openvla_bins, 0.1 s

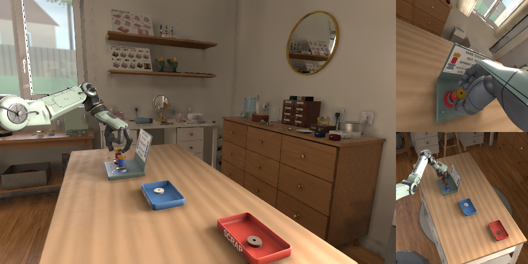R -346 69 1019, -3 98 18, 99 5 -12, 41, tips 19 26 149, 31 86 150, 8 86 150, -13 49 80. Base. Camera 345, 2 -98 -18

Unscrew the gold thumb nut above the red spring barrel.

128 128 127 128 135 129 89 128 128 128 128 128 128 128 128 128 128 128 128 128 128 128
